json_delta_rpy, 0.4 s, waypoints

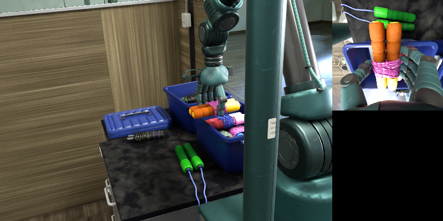R 473 0 912, 0 0 -100, 100 2 0, 62, tips 0 -43 144, 35 32 146, 12 37 147, -12 37 147, -35 35 147. Camera -447 438 1307, 89 -26 -37, -31 -95 -7

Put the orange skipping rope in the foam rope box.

{"arm": {"position": {"x": -35.2, "y": -74.5, "z": -8.1}, "rotation": {"roll": -0.3, "pitch": 0.2, "yaw": -0.1}, "grip": 0.37, "thumb": {"thumb_x": 0.0, "thumb_y": 6.1, "thumb_z": 0.0}, "index": {"index_x": 0.0, "index_y": -0.9, "index_z": -0.1}, "middle": {"middle_x": 0.0, "middle_y": -4.5, "middle_z": -1.0}, "ring": {"ring_x": 0.0, "ring_y": -4.4, "ring_z": -0.9}, "little": {"little_x": 0.0, "little_y": -1.3, "little_z": -0.4}}}
